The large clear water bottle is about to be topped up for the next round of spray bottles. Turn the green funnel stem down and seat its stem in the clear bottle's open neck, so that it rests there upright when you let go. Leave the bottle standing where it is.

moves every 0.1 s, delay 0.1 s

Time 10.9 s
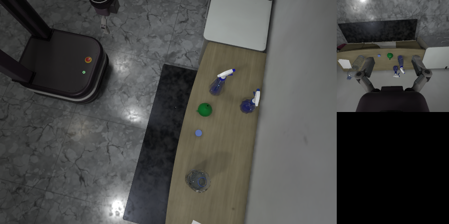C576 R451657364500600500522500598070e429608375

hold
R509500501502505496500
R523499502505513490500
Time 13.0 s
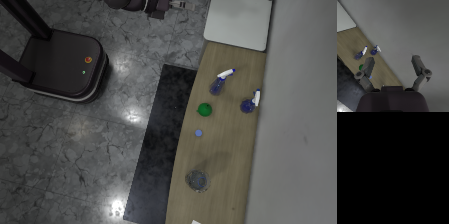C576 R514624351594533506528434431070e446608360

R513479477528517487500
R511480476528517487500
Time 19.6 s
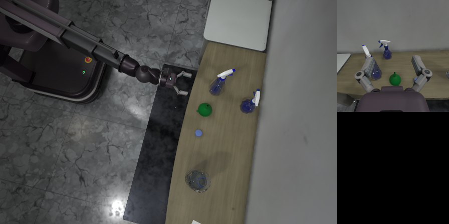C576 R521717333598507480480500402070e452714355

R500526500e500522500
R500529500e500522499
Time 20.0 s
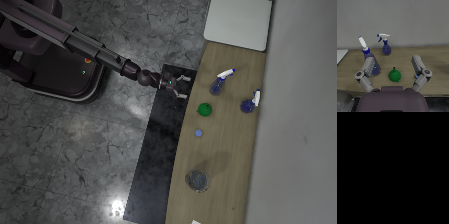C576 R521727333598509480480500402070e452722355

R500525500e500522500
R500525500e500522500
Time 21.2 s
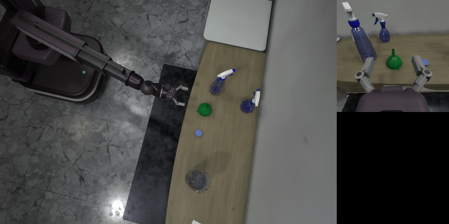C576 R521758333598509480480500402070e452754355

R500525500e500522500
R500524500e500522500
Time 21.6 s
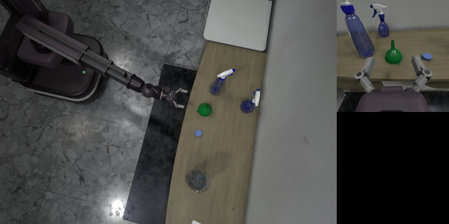C576 R521767333598508480480500402070e452762355

R501525500e500522499
R501523500e500522500
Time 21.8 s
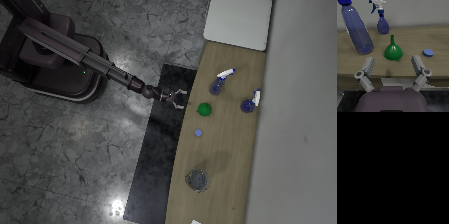C576 R521772333598509480480500402070e452767355

R500519500e500522500
R499514500e499517500
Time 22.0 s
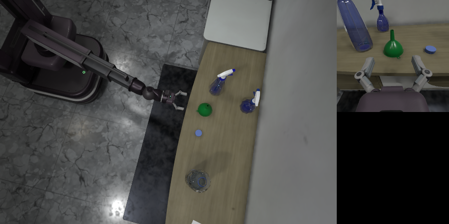C576 R521778333598507480480500402070e452774355

R500509500e500509500
hold
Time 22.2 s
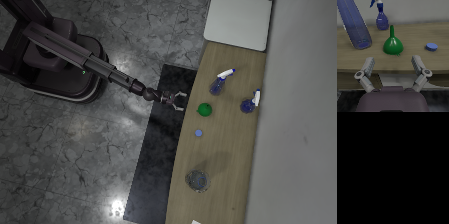C576 R521780333598507480480500402070e452776355

hold
hold
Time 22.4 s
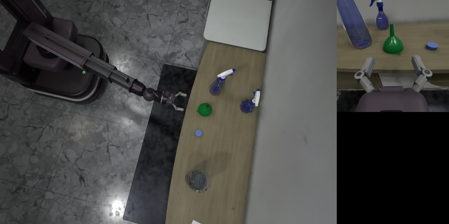C576 R521780333598507480480500402070e452777355

hold
R514500497500499500491
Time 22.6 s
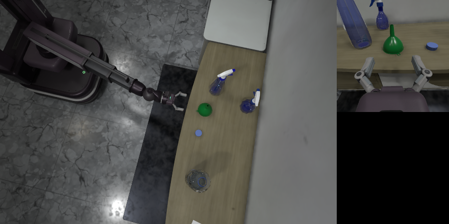C576 R521780333598507480480500402070e452776355

R529500493500499500479
R540500490500499500500
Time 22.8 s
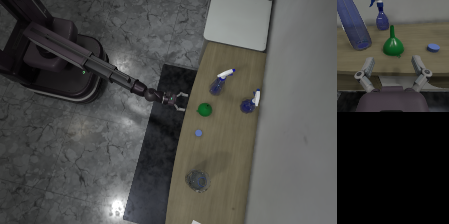C576 R528780332598507481481500402065e458776353

R544499490500498500481
R543499491
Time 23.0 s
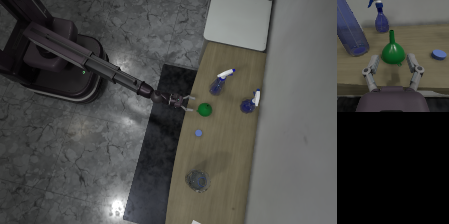C576 R537780329598507482482500402046e468776350

R539499493500499500500
R531499495500499500500
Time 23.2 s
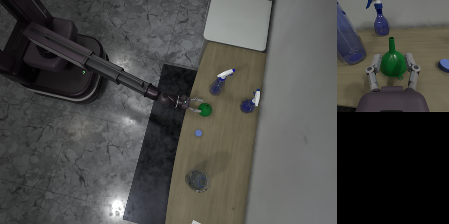C576 R546780328598507483483500402046e476776348

R522500496500499500500
R511500498
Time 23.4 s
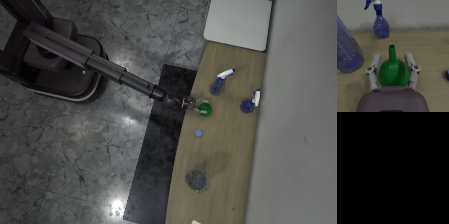C576 R551780327598507483483500401046e481776347

hold
hold
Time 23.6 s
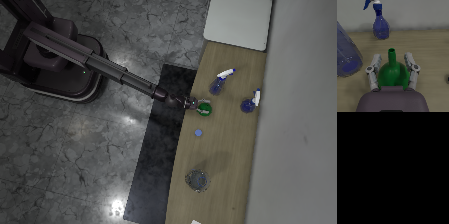C576 R552780327598507483483500401046e482776347

hold
hold
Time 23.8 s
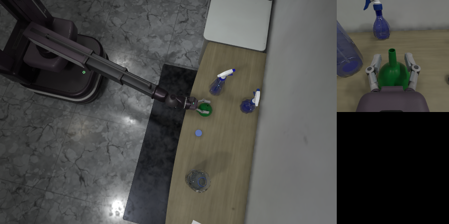C576 R552780327598507483483500401046e482776347

R500500500500500500460
R500500500500500500460
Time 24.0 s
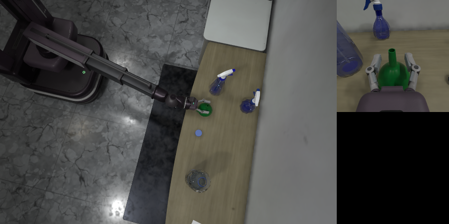C576 R552780327598507483483500401045e482776347

R500500500500500500460
R500499500500500500463
